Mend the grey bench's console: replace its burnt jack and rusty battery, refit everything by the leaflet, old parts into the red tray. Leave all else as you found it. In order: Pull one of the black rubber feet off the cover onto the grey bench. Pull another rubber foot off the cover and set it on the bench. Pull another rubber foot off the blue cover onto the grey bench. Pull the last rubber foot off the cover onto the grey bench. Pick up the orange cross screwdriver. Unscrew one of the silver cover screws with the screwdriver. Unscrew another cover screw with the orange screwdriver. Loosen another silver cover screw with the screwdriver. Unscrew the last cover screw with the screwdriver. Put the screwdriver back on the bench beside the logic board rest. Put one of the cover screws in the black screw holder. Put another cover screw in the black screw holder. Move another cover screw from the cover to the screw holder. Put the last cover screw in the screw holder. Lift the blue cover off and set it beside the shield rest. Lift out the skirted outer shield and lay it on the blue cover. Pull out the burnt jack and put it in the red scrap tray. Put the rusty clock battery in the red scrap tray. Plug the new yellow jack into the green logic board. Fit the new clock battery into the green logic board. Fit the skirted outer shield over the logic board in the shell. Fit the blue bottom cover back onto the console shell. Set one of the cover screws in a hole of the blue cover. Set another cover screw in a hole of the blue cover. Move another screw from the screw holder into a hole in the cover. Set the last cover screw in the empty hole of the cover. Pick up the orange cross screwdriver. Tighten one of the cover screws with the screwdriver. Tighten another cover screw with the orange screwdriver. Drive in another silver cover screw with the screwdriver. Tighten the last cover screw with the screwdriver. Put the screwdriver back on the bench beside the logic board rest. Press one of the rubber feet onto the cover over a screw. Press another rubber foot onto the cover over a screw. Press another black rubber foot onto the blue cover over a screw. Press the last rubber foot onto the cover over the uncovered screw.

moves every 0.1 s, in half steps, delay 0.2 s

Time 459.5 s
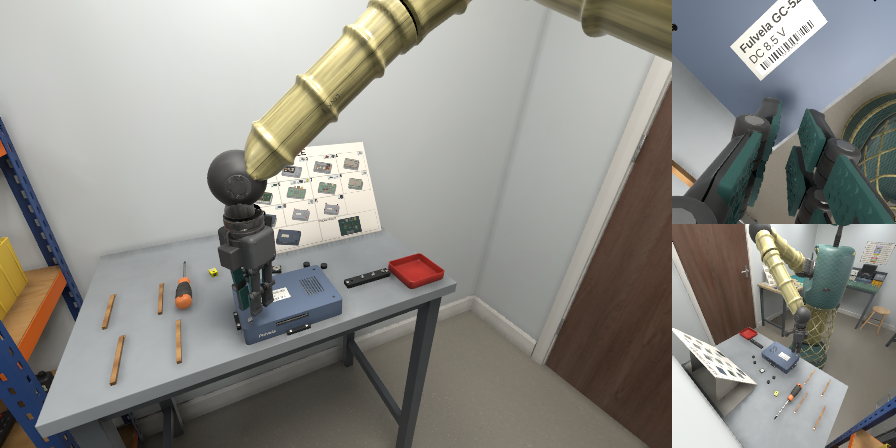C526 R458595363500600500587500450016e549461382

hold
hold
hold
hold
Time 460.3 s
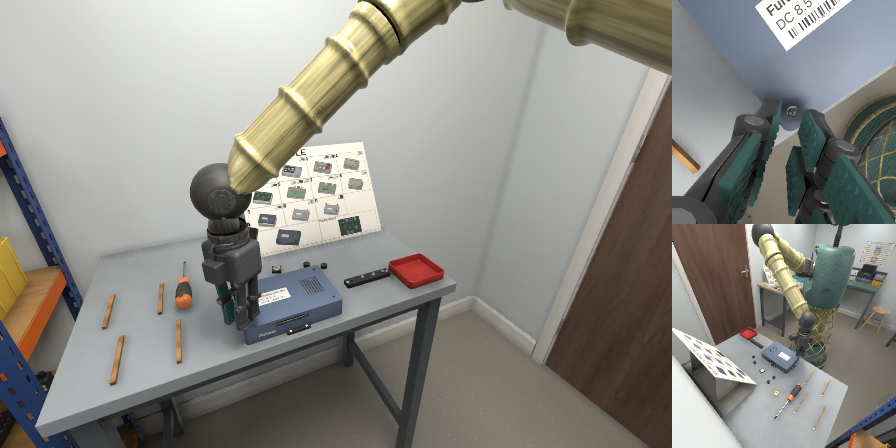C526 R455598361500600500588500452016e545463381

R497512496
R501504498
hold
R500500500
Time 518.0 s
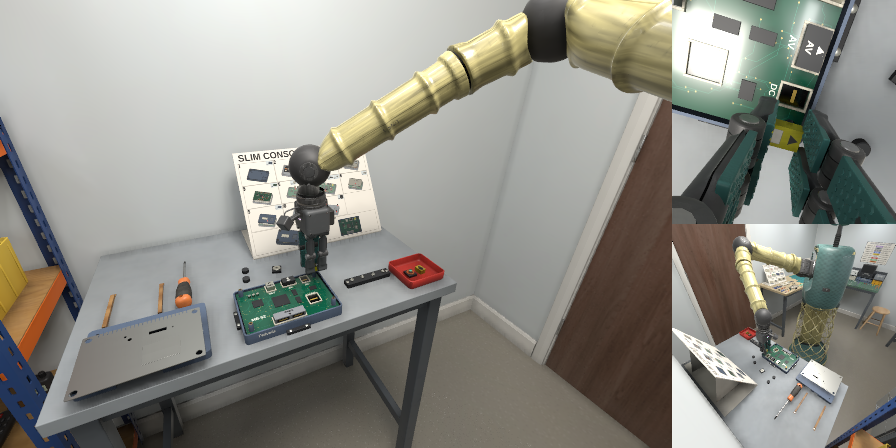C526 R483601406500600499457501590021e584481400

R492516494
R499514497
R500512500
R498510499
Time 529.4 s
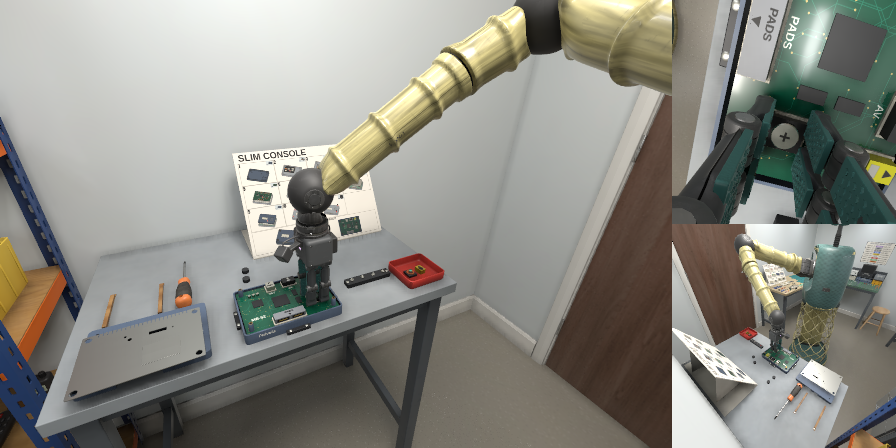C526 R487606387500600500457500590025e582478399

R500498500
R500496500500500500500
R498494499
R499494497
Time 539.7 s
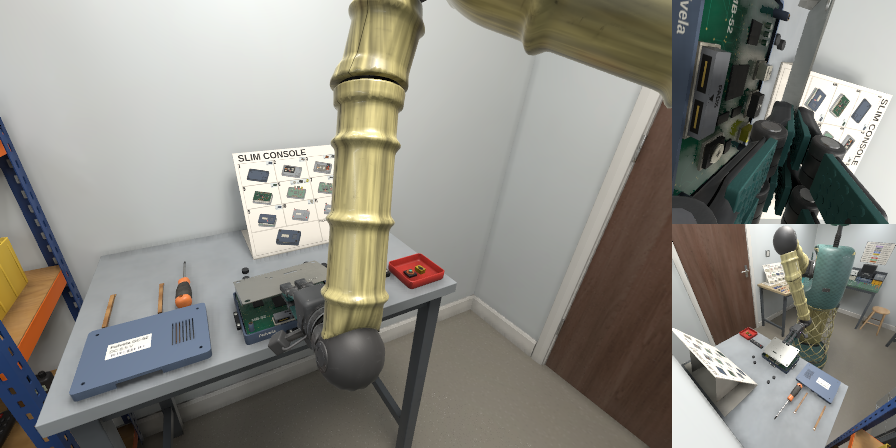C526 R479595372458526587489403523001e517469364

R501520498
R499516497
R501512498
R501508498498500499510
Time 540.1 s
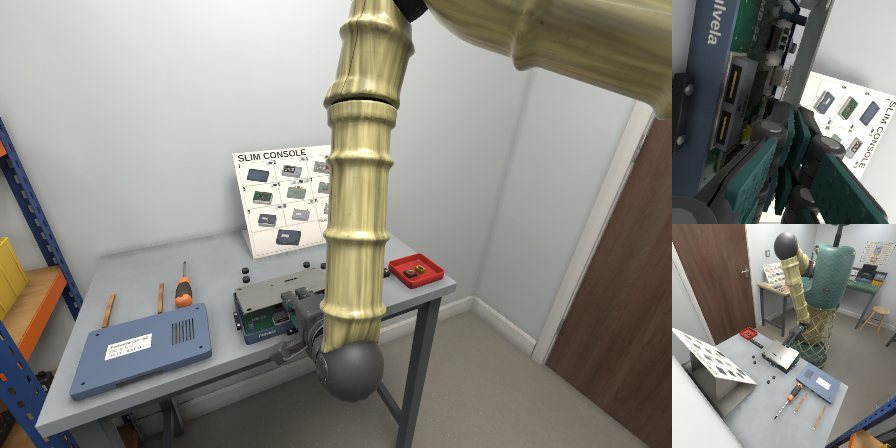C526 R479600372458525587489403523001e514474364

R499504497498498499504
R500500500498500499508
R501500498498500499500
R502500496494500499510
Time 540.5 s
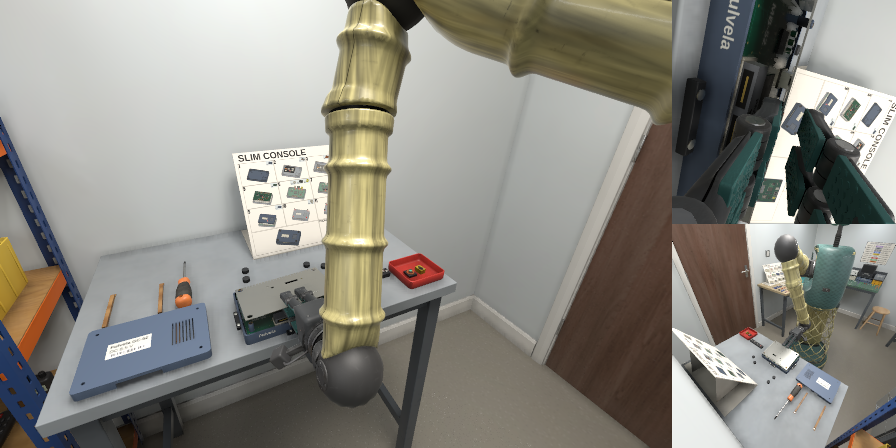C526 R479601372458526587488403523011e514475364

R503500495488500496500
R502496496482500491500
R500496500479500489500
R499498502474500489500
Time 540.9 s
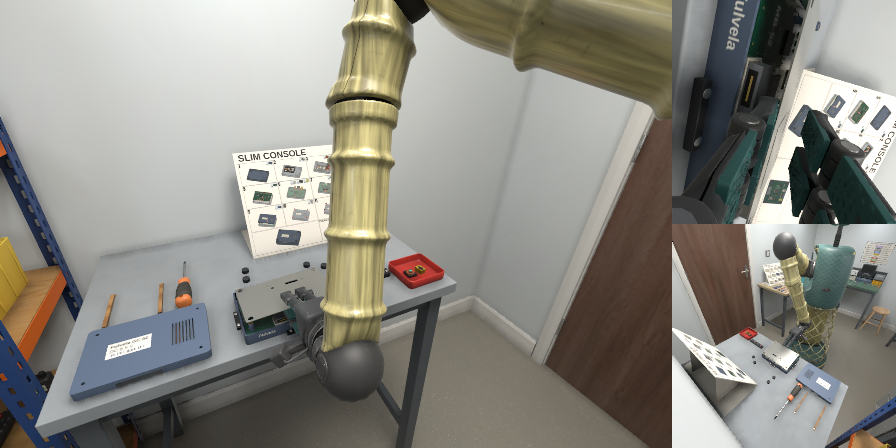C526 R479601371459534585485406531021e517471366

R499500502473500488500
R502500501471500487500
R500500500469500486500
R500502500469500486500
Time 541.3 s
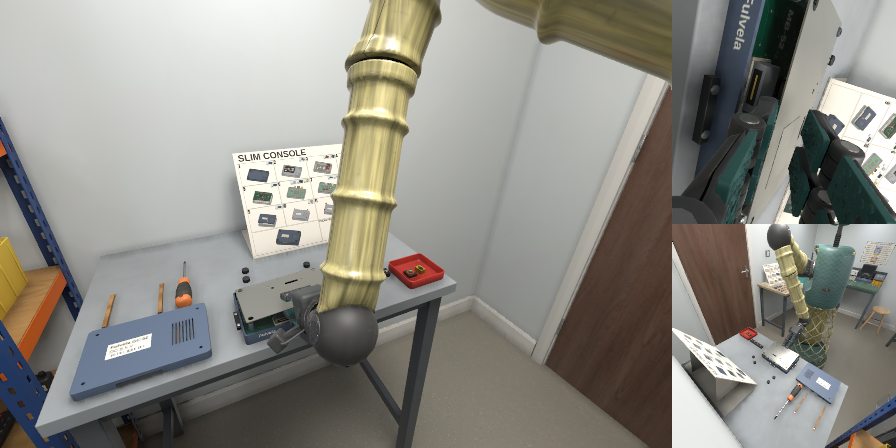C526 R479602372463553576477415548021e528462370

R500504500470500484500
R499504502472500485500
R499506502476500490500
R500508500481500492500
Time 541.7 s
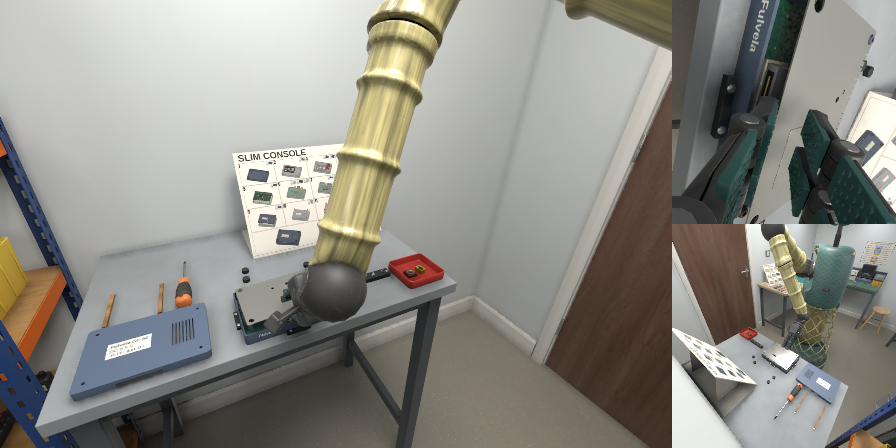C526 R479602372470572562468431565021e538454372

R501510498488500493500
R500506496493500496500
R503500495493500496500
R504494493492500498500
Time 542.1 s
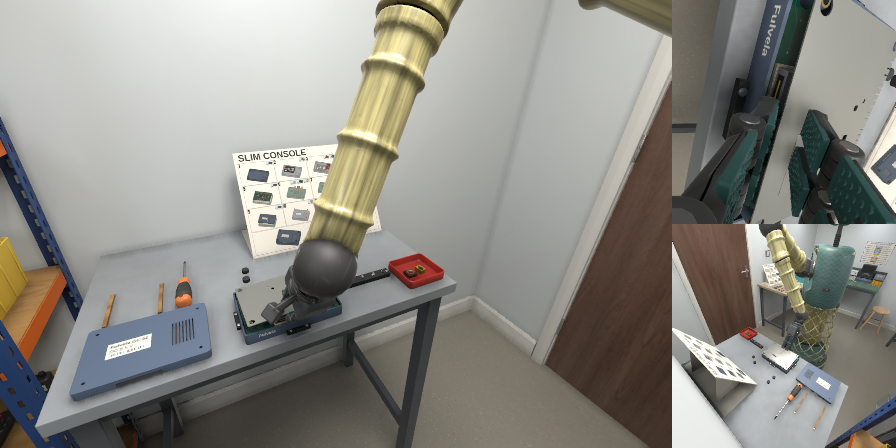C526 R479604371474580555465439572020e540453373

R506484489
R508482486498500499500
R505486491
hold
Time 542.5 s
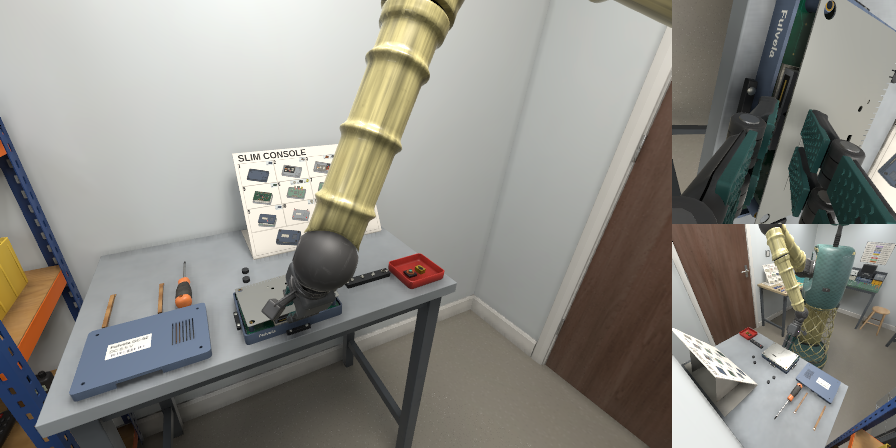C526 R480602369475582552464443574021e543449372

hold
hold
R498488499500500500479
R501478503498500499500
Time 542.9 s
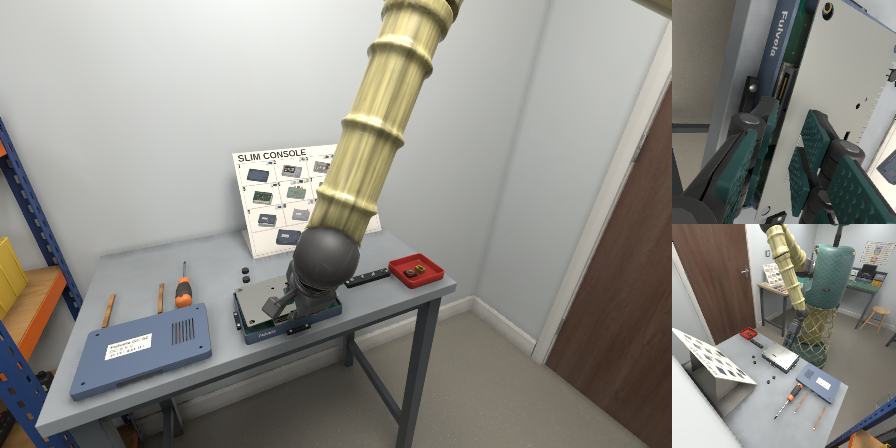C526 R480601369475582551464443574021e543449372

R511484526486500492500
R524500553474498486500
R527506569466498482500
R519506562471498487500
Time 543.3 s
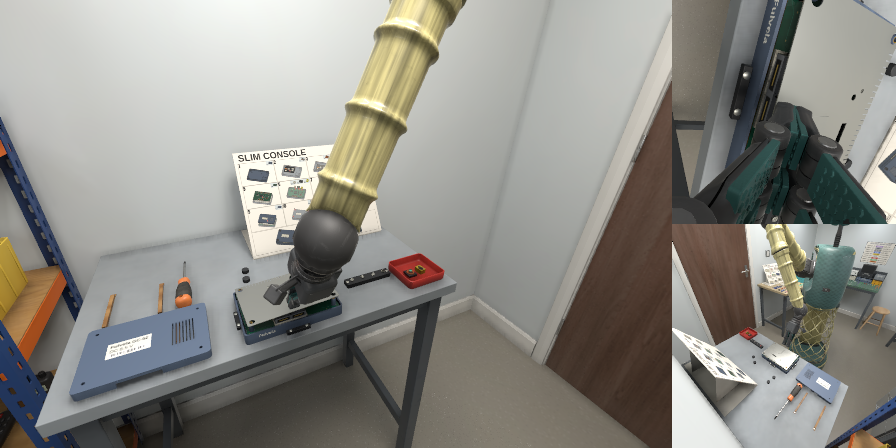C526 R483599375479588543461452579000e549443372

R501506541485498494500
R492510523
R494514511
R498514504
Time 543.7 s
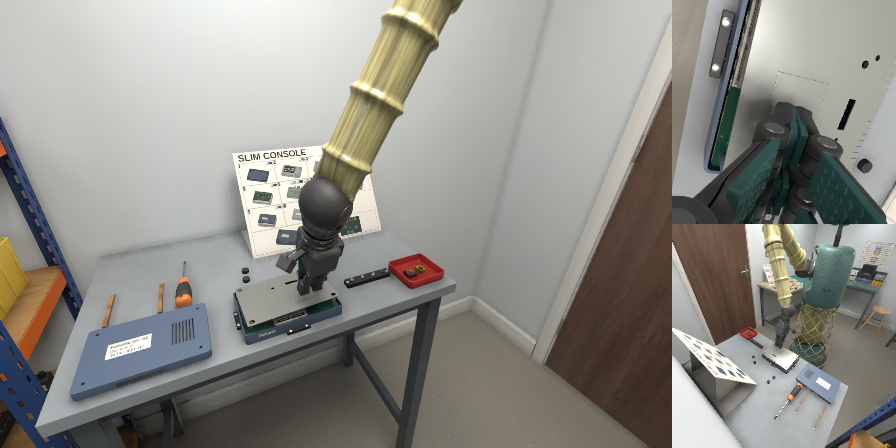C526 R484600384484594531457465584000e551440370

R500514500
R501512498
hold
hold
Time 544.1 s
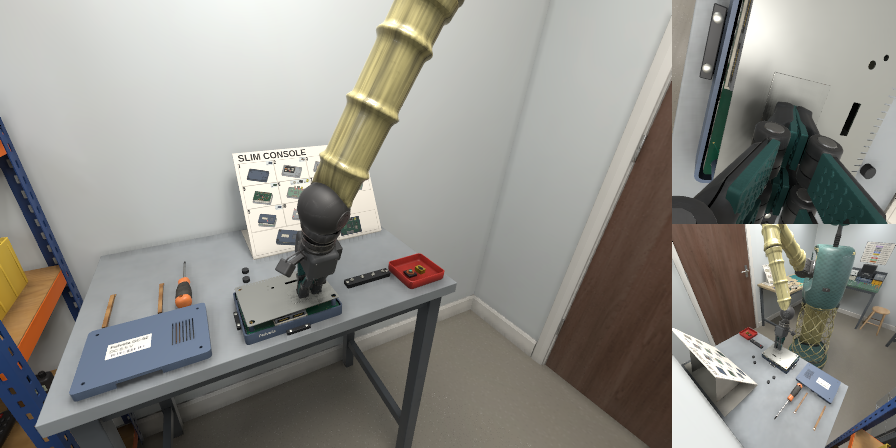C526 R484603385484594531458465584000e550443372

hold
R501504498
R500504496498502499500
hold
R501504494500502500500
R502504492500504500500
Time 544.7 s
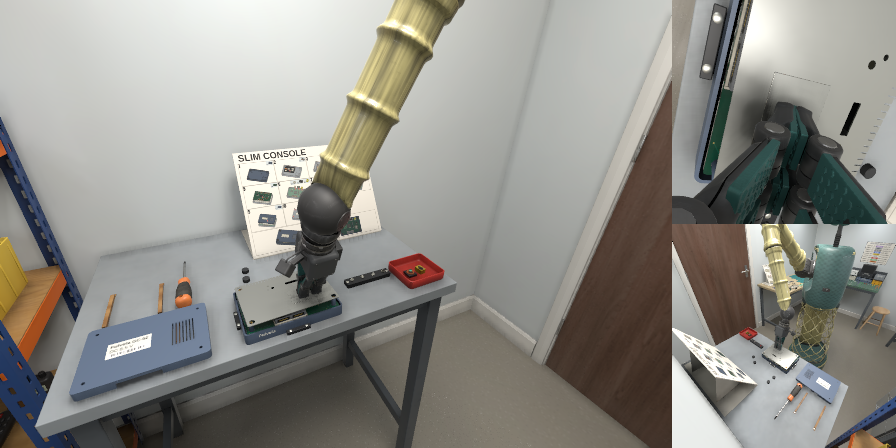C526 R484603385484594531458466584000e550443372

R502504492
hold
R499502497
hold
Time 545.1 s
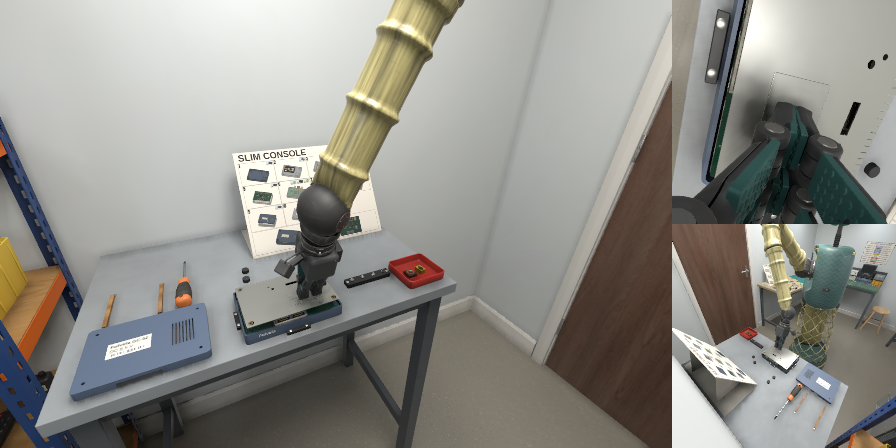C526 R484603384485594531460466585000e549444372

hold
hold
R499488502
R499478497503500499523
R496480478513500505500e505496498
